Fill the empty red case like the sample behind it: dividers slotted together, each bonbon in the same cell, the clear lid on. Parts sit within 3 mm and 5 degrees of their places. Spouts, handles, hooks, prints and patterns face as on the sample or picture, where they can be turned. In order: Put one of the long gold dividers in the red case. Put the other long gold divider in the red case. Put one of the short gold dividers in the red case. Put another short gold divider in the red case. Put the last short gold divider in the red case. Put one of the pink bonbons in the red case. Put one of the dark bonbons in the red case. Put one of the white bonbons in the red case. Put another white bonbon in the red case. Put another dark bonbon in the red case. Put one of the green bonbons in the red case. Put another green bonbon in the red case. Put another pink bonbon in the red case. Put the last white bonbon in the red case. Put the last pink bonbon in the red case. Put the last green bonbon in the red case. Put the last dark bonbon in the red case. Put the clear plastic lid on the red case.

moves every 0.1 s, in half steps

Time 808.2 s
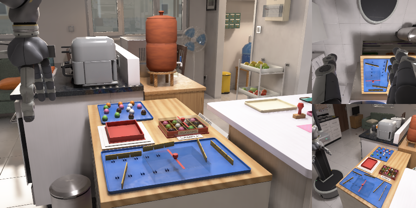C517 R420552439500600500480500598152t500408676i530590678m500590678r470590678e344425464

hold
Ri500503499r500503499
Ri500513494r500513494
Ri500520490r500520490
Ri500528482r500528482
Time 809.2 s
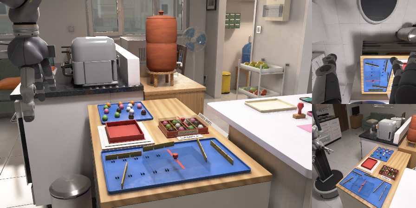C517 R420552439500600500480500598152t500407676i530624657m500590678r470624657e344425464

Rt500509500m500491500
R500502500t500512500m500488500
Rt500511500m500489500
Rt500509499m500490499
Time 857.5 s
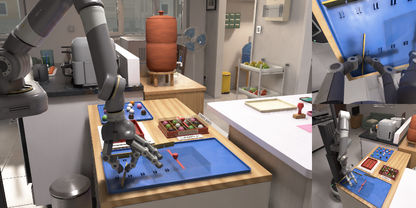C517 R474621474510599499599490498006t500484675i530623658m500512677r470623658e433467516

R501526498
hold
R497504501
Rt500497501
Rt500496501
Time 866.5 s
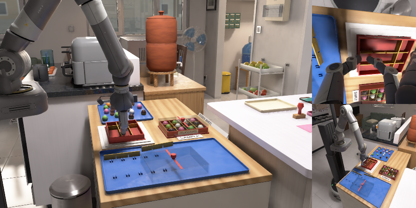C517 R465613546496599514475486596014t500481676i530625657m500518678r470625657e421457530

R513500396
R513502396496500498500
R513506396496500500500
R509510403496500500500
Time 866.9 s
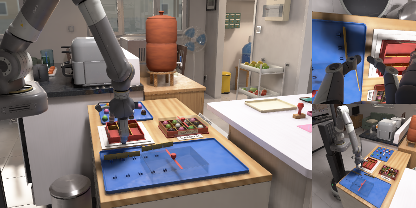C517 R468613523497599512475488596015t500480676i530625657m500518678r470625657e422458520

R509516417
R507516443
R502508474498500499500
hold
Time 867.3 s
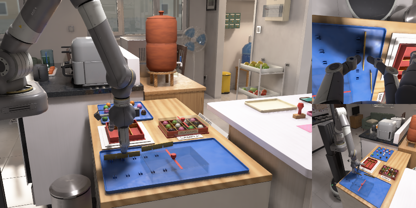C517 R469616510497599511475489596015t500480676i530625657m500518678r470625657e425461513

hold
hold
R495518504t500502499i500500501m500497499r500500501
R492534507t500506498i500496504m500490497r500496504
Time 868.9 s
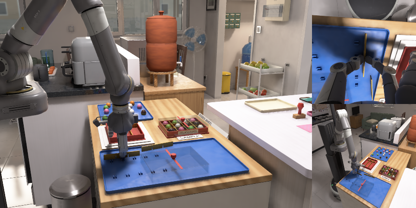C517 R468623511498599510476490596000t500490676i530624657m500512677r470624657e429464512

R499504502m500489495
Rt500504497
Rt500501496
Rt500495497
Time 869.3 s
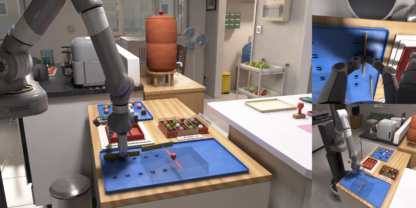C517 R468623511498599510476490596000t500490676i530624657m500511676r470624657e429464512

Rt500495496m500489495
R501502498t500496496m500489495
hold
hold
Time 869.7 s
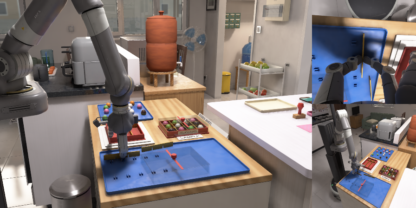C517 R468623511497599510476489596000t500484673i530624657m500506674r470624657e430465512

hold
R499470511m500498501e481480524
R499442529t500503500e458462542
R494442564497498501500t500504500m500497501e457464554
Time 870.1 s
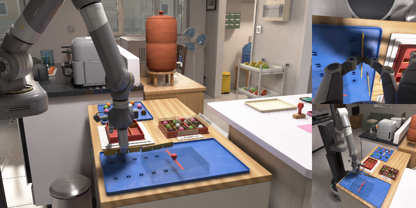C517 R468619512498599510476489596000t500482673i530624657m500505674r470624657e425460516

R491460592496498503500t500504501m500495500e468474562
R495478607t500504501m500494498
R493490611498500504500m500493496
R490496612498500504500
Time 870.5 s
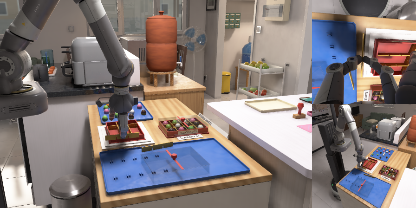C517 R466611536496600508475491597000t500483675i530625657m500505676r470625657e420457530

R492498613498500504500
R491502610
R492504608499498502500
R493508597
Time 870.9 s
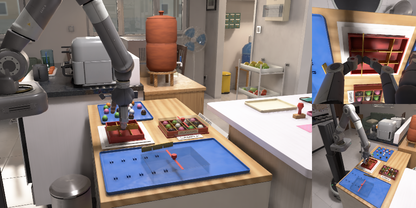C517 R464611557494600506475492597000t500483675i530625657m500505675r470625657e419458543

R494510582499500502500
R496508547
hold
R501500498
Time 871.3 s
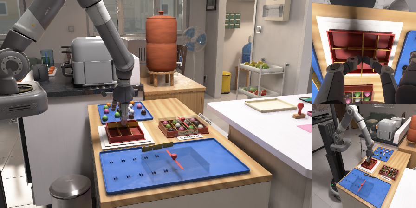C517 R463613572493600505475493597000t500483675i530625657m500505675r470625657e419460550

hold
R500500500
hold
R500502500496500498500
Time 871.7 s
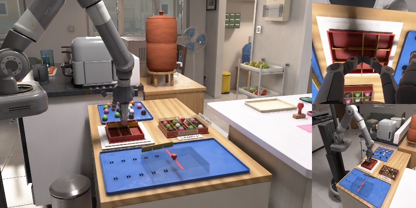C517 R463613571493600506475493597000t500483675i530625657m500505675r470625657e419460549

R501506503488500496500e487508543
R502510505487498495500
R502510505
R505508498498500499500
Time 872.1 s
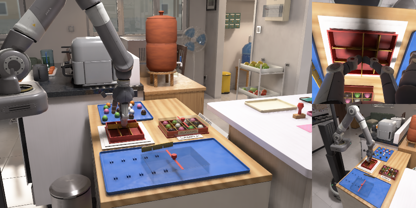C517 R463615572496600499474500597000t500483675i530625657m500505675r470625657e418462556

R508506497
R506504501
R503504504499500497500
R502508501501500494500
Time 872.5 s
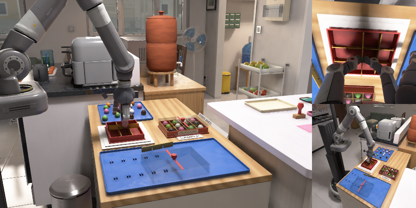C517 R464616572496600499475500597000t500483675i530625657m500505675r470625657e418462557

R498512499501500494500
R498516499505500496500
R498518499510500498500
R499518497513500502500
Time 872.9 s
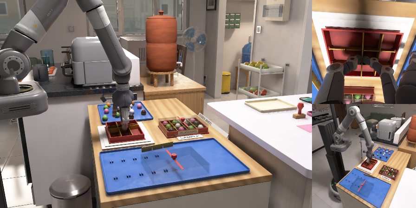C517 R464619572499600501475499597000t500482675i530625657m500504675r470625657e420463555

R502516496514500503500t500504499m500499498
R501512498513500502500t500505500
hold
Rm500496498
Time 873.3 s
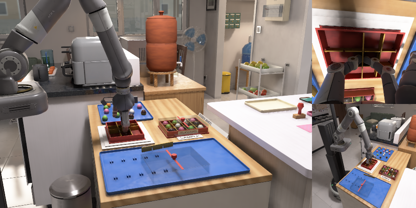C517 R464621571498600510475490596000t500484676i530625657m500507674r470625657e425464548

R499504502t500504500m500493497
Rm500491496
Rm500491497
Rt500503500m500492498
Rt500501500m500497499
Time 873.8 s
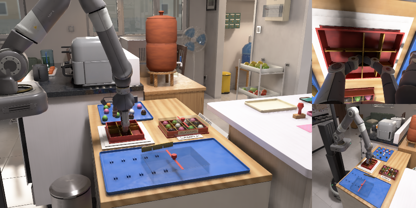C517 R464621572498600509475490596000t500484677i530625657m500506675r470625657e425464548

R499504502t500500499m500501500
Rt500498499m500502499
Rt500497500m500503500
Rt500496500m500504500
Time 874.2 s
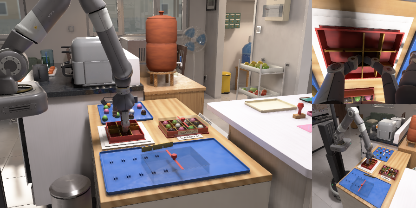C517 R464621572498600510475490596002t500483676i530625657m500508675r470625657e425464548

Rm500503500
Rt500496501m500501500
Rt500496501
R501502498t500496501
R501500498t500495502
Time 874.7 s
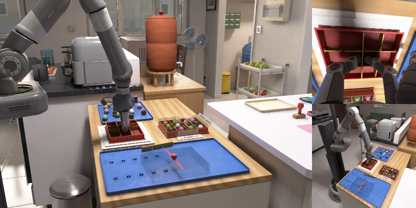C517 R464621572498599510475490596006t500481676i530625657m500510675r470625657e425464548

R499498497
R499494497
R501486498t500497501
R500476500t500499500m500502501
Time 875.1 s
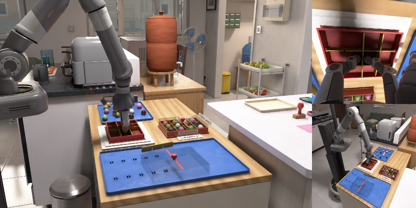C517 R464620571498599510475490596010t500478677i530625657m500510675r470625657e424463548

R501476494494500499500t500501499m500505502
R504482484486500497500t500502499m500506503
R505488482482500495500t500502499m500505502
R506488480479500496500m500504501
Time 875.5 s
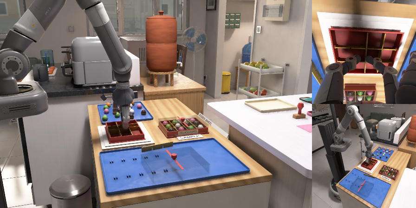C517 R465615569500600502475498597014t500478676i530625657m500516677r470625657e418460552

R506494485484500496500
R503506495
R501512498m500501501
R500512500
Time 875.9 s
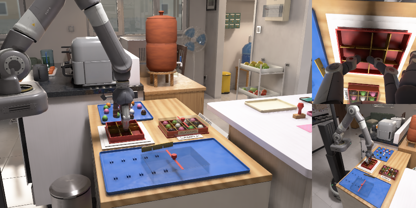C517 R466616566501600495475505597016t500479676i530625657m500518678r470625657e417461557

hold
R500502500
R515492483504498502500m500503501
R537484463508496502500
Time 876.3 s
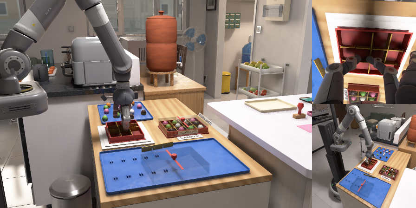C517 R467616565501600496474505597015t500479676i530625657m500517678r470625657e418461556

R553484449512496504500e531500439
R560492443515494506500e539508432
R560498443520494506500e546514423
R563500438520494506500
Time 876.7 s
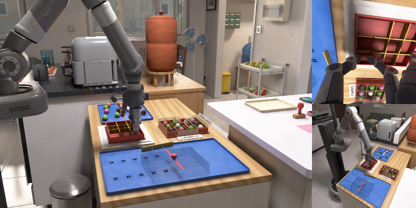C517 R478614555498600505471495596016t500479676i530625657m500519678r470625657e426463541

R568500434520492506500
R574502430521492506500m500499500
R579504426523492507500
R573508427521492506500
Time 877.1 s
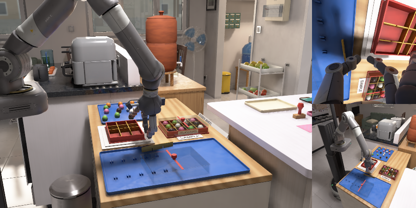C517 R495614539491597522465476591016t500479676i530625657m500518678r470625657e437471522

R564512436517494506500
R541510460512498504500
R516504486
R500500500
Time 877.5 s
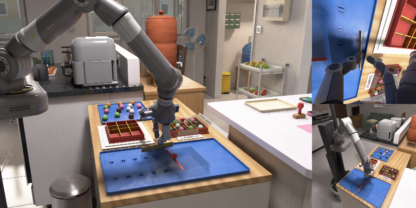C517 R505616530487594531464467587016t500479676i530625657m500518678r470625657e444480512

R498500504498500499500
hold
Rt500502500m500498500
Rt500503499i500499501m500496499r500499501
Rt500501500i500501500m500499500r500501500
